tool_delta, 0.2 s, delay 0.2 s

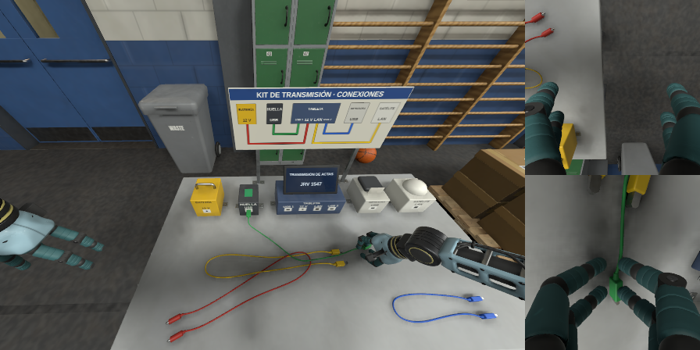R 364 617 258, -13 93 35, -33 -37 87, 12, tips 19 -14 131, 19 14 131, -19 13 130, -19 -14 131. L -431 386 148, 0 100 0, -100 0 -1, 112, tips 19 66 131, 19 -66 131, -19 -66 131, -19 66 131. Base. Camera 641, 0 70 72, 100 0 0

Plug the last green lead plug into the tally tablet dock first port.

R500511510525500500501t500500500i500500500m500501501r500500500 L499500500500500500500t500500500i500500500r500500500 B500500500
